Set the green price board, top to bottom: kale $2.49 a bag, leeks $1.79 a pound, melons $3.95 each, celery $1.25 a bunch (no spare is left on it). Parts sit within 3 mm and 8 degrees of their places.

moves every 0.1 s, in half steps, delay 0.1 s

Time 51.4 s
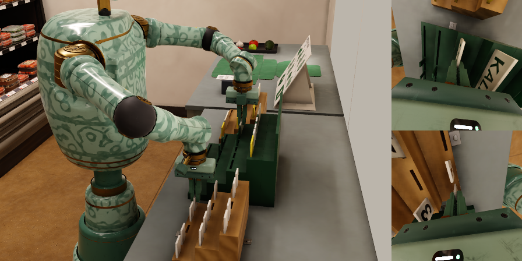C524 R497685544499600499402499520004e465597489 L539662636499600500598501481004e512600702

R500480500 L500494500
R500472500 L500486500
R503460507 L498472501
R509450518 L498462505
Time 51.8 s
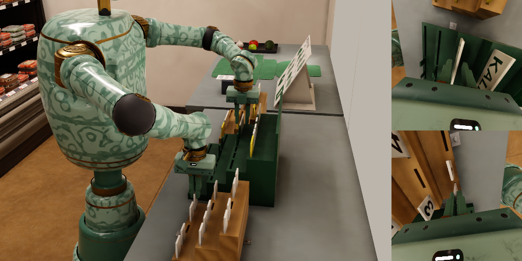C524 R497681544499600499402499520004e464595488 L539661636499600500598501481024e512599702

R520442537 L499458521
R530440554 L500462538
R538442571 L500476551499500498500
R544444579 L500490555
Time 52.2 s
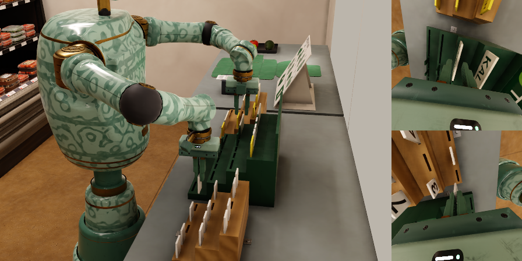C524 R501670551499600499402499520004e470589492 L539653640499600500598501481024e511594706

R546446584 L500502557
R549448585 L500508557
R549452585 L499512558
R547452586 L498516556
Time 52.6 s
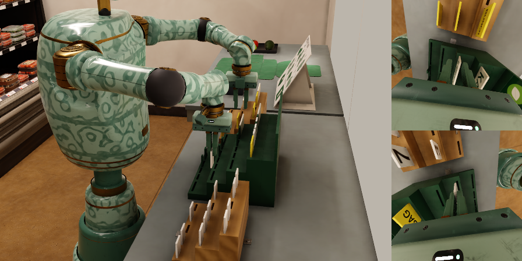C524 R512658569499600499402499520004e483584506 L539653652500600500598500481024e505593716

R547454586 L499518554
R548454588 L499518554
R550458587 L499520554
R551462589501500497500 L498524552
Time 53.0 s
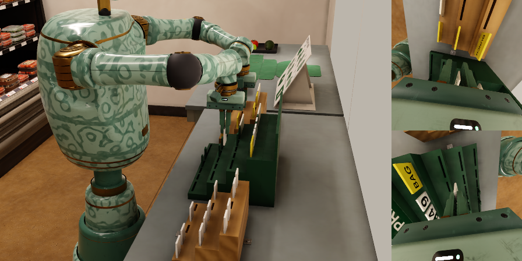C524 R523648587499600499402499520004e492579525 L539657664500600500598500481024e498593723

R551478589 L500530547
R546498584 L500532538497500499500
R530536554 L499528522
R514564520 L499518507
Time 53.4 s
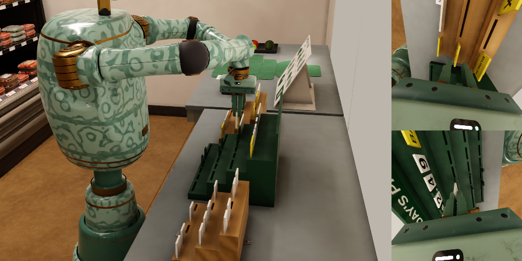C524 R534643607499600499402500520004e496578547 L539663674500600499598500481024e493595729

R504564498
R500546496 L500500496
R499528498
R498514501
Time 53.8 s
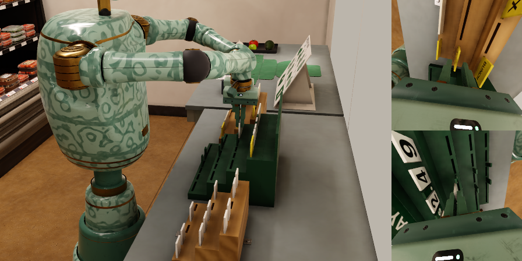C524 R536655609500600499402500520004e496585551 L539665675500600499598500481024e492595729

hold
R499502498
hold
hold
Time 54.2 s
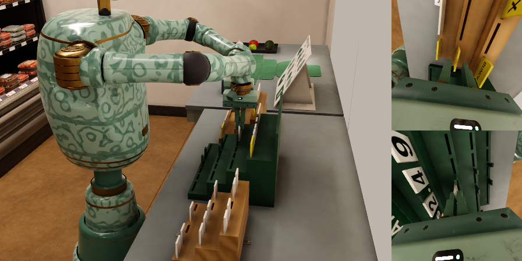C524 R536657609501600499402501520004e496587551 L539666675500600499598500481024e492595729

hold
R494502501
R491506500
R493510499
R497510499
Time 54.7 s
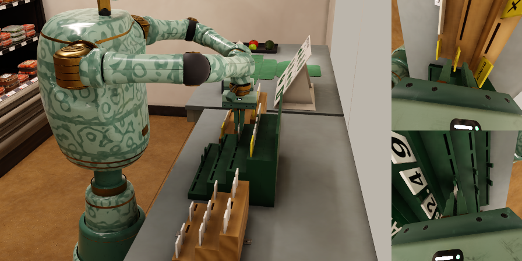C524 R535658609501600499402501520004e496587550 L539666675500600499598500481024e492595729

R498510501
R498510501
R500512500
R499514498
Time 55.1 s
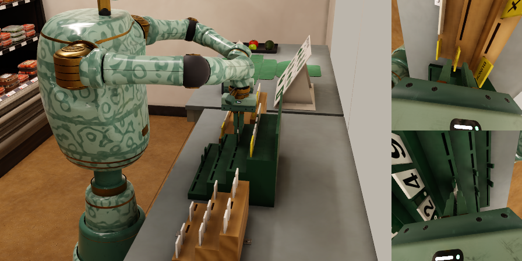C524 R534660609500600499402501520004e496589550 L539666675500600499598500481024e492595729

R499510498
R500506500
hold
hold
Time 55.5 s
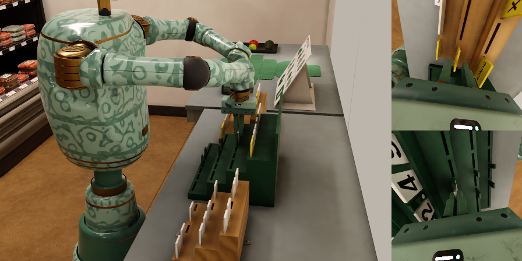C524 R535662609500600499402501520004e496590551 L539665675500600499598500481024e492595729

R497502499501500502520
hold
R500498500
hold
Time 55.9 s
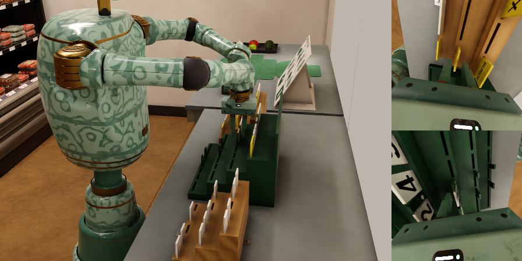C524 R534663609500600499402500520024e496590551 L539666675500600499598500481024e492595729

hold
R498494501
R497488499
R498474496
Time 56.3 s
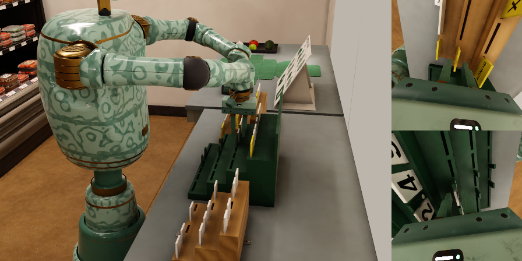C524 R534662609500600499402500520024e496590551 L539666675500600499598500481024e492595729

R498460490
R497450470
R494446450
R492452426
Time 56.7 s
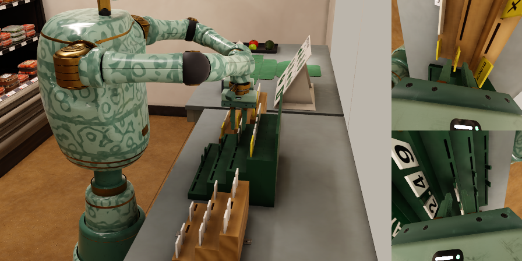C524 R534655606500600499402500520024e496585547 L539666675500600499598500481024e492595729

R491462411500500500500
R491472405e477482409
R489478401e474490413
R488484400e470490417
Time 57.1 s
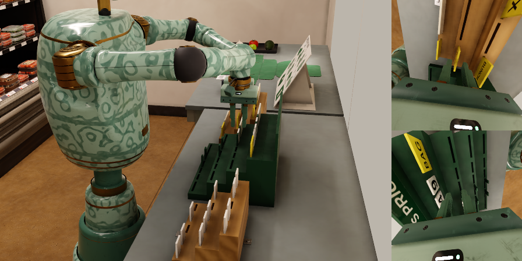C524 R532646589500600500402500520024e493578529 L539665675500600499598500481024e492595729

R490488399e462484420
R491488400e461488428
R488492400e459492431
R488500400
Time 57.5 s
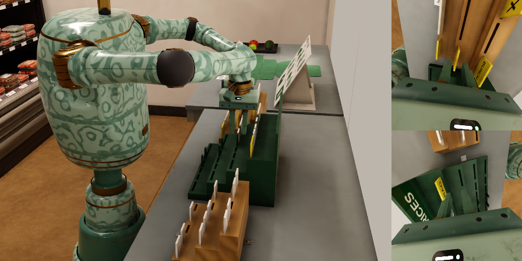C524 R530643567500600500402500520024e485576512 L539665675500600499598499481024e492595729

R489504401
R490518408
R489532417
R493542443
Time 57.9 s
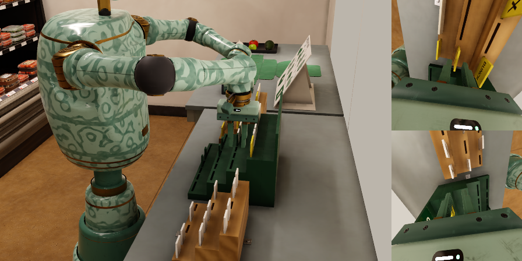C524 R527644546500600500402500520024e475576498 L539665675500600499598499481024e492595729

R497546470
R499534489
R498520496
R500508500
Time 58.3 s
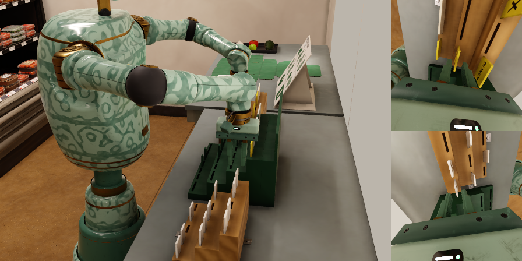C524 R526653538499600500402499520024e472581494 L539666675500600499598500481024e492595729

hold
hold
hold
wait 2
R498516501
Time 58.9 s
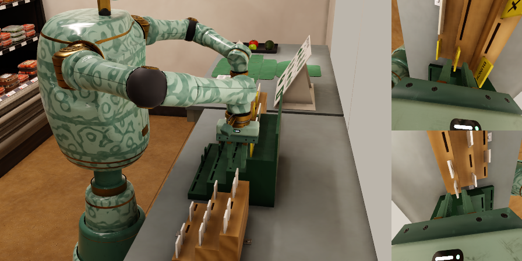C524 R527654538499600500402499521024e472581494 L539665675500600499598500481024e492595729

R500532500
R499536498
R499532498499498498500
R498520501
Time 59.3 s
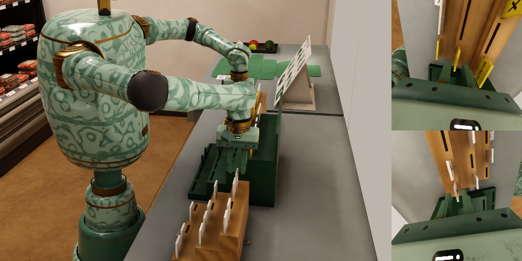C524 R527660537499600500402499520024e473584495 L539666675500600499598500481024e492595729

R500508500
hold
hold
R498498501500500500476
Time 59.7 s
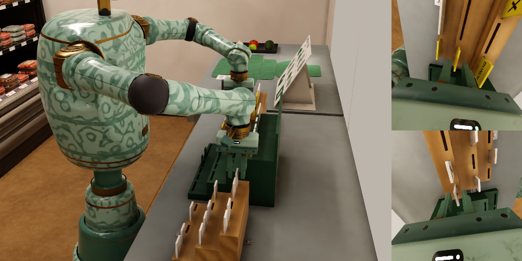C524 R527663537500600499402500520024e473586495 L539665675500600499598500481024e492595729

R498498501
hold
hold
hold
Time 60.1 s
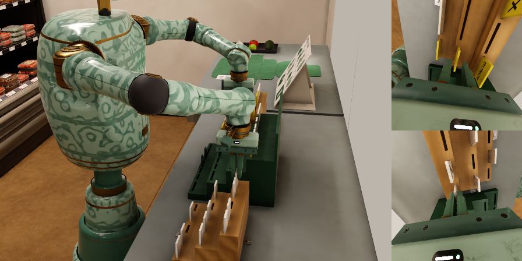C524 R527663537500600499402500520004e473586495 L539666675500600499598500481024e492595729

R500496500
R500490500
R498480501
R498472501
R499462512
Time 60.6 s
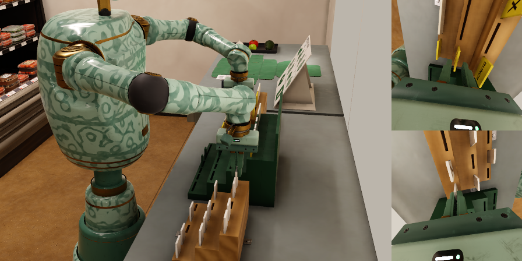C524 R527661537500600499402500520004e473585495 L539666675500600499598500481024e492595729

R500456529
R505460553
R507470576
R509482595
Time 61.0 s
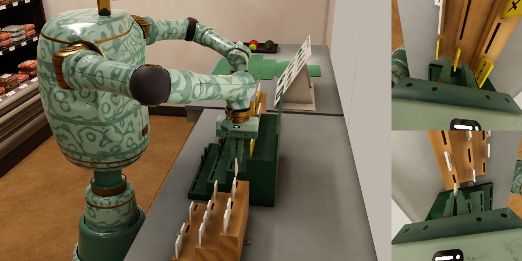C524 R527652544500600499402500520004e475580497 L539665675500600499598500481024e492595729

R508492602
R509498604
R509502604502502499500
R509506604
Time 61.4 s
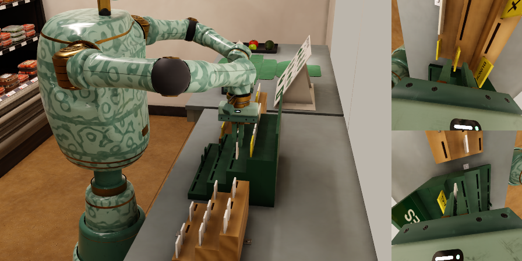C524 R530650565500600499402500520004e485580511 L539666675500600499598500481024e492595729

R508508602
R507510594
R507516581
R505522557
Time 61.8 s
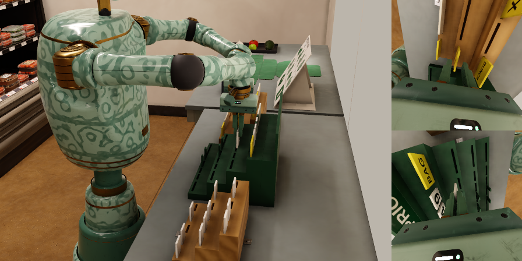C524 R532652587500600499402500521004e493582528 L539666675500600499598500481024e492595729

R502522532
R502518513
R499512503
hold
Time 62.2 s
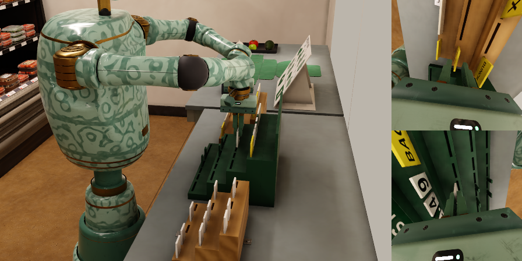C524 R533657595500600499402500521004e495586536 L539666675500600499598500481024e492595729

hold
hold
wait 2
R496502500 L500510500503500501500
R492504502 L499522498
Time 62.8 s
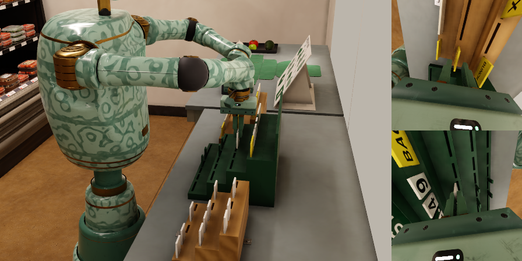C524 R533657595500600499402500520004e495586536 L539666675500600499598500481024e492595729

R494508501 L499528498
R496508500 L497530499
R497510499 L498524501
R498510501 L498514501
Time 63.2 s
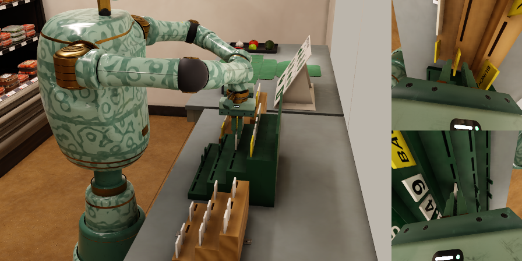C524 R532659596500600499402500520004e495587536 L539671675500600500598500481024e493598727

R500512500 L500506500
R500514500 L499502498500500500476
R500512500
R500506500
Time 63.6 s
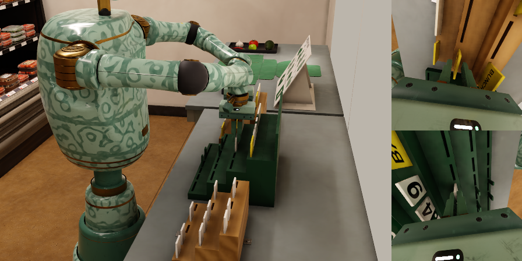C524 R532662596500600499402500520004e495589536 L539673675500600500598500481010e493599727

hold
hold
R499500498500500500520 L500496500
R499498498 L500490500
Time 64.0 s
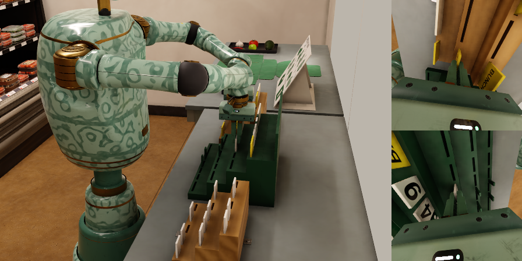C524 R532663596500600499402500520004e495589536 L539673675500600500598500481004e493599727

R498494501 L500480500
R498486501 L498470501
R498474496 L497458499
R498460490 L498444492
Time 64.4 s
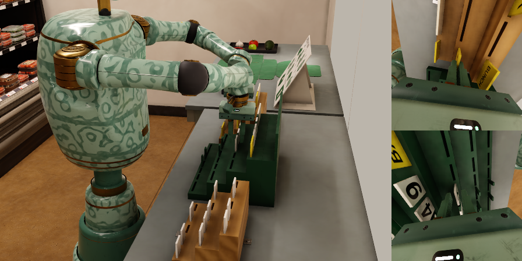C524 R532661596500600499402500520024e495589536 L539670675500600500598500481004e493597728

R494452469 L497432475
R492452446 L495428456
R492462426 L493432433
R489474417 L489444412
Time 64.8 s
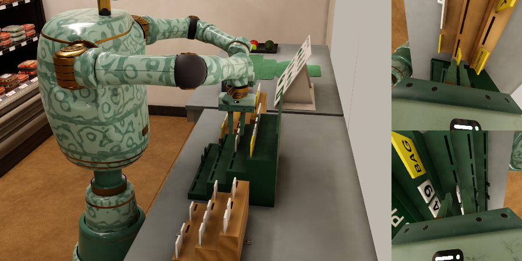C524 R531652589500600500402500520024e493582529 L538656670500600500598500481004e495593727

R488486413 L488460400
R488492413 L486472396
R488494413 L486484396
R488496413 L487490393
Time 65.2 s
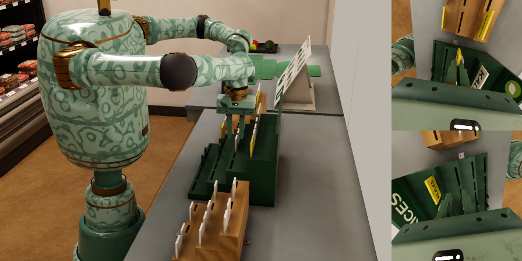C524 R528648571500600500402500520024e487578514 L536647649499600500598501481004e506591715

R488500413 L488492391
R489502412 L486494391
R489500412 L487494393
R488498413 L487494393
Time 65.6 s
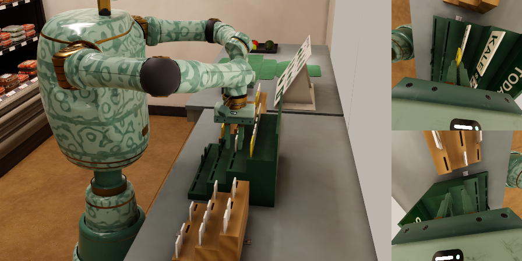C524 R526648552500600500402500520024e478577500 L533645626499600501598501481004e516591695

R486500414 L487492393497500499500
R488500413 L487494393
R488500413 L486496391e504508396
R488500413 L486500391
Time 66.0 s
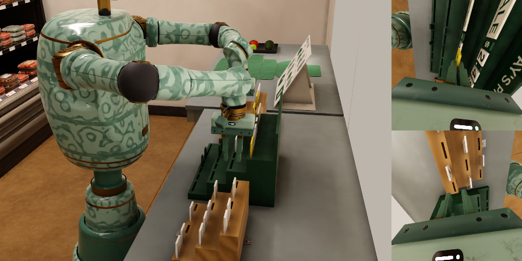C524 R523648533500600500402500520024e467577490 L531644603499600500598501481004e520591674

R488502413 L485508394
R489504415 L488520400
R489506415 L491534416
R489510417 L493546435
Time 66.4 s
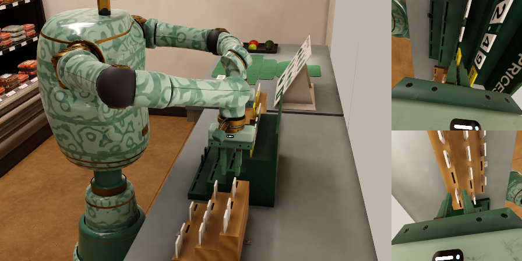C524 R520649514500600500402500520024e457577483 L528646579498600500598502481004e518592651

R490516432 L495546462
R492520451 L499540485
R497518475 L502526499
R499514494 L502514504
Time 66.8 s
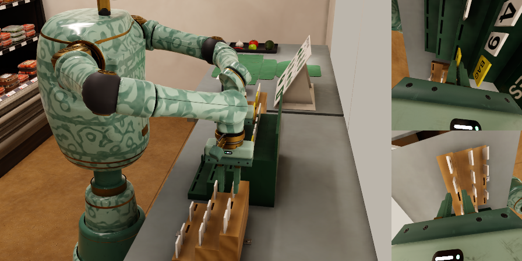C524 R518652499500600500402500520024e451579480 L527655570499600500598501481004e514597641

R500508500
hold
hold
hold
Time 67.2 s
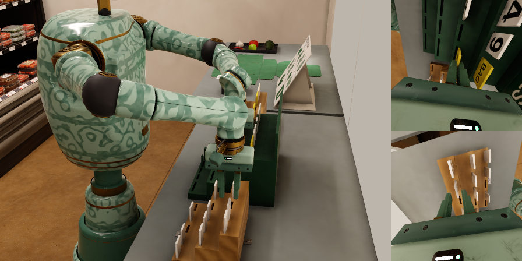C524 R518654497500600500402500520024e451580480 L527657570499600500598501481004e514598641

hold
hold
hold
R499498503
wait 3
R498510501 L494502501
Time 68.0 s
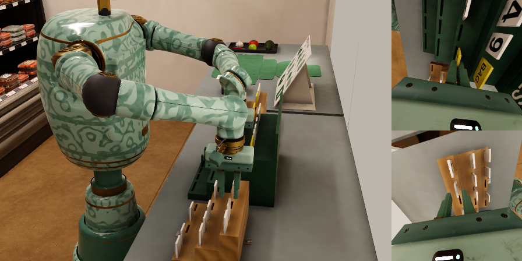C524 R518654498500600500402500520024e451580480 L527657570499600500598501481004e514598641

R498522501502500499500 L490506502
R500530500 L492508502502500499500
R501530502 L496510500
R499524503 L497510499
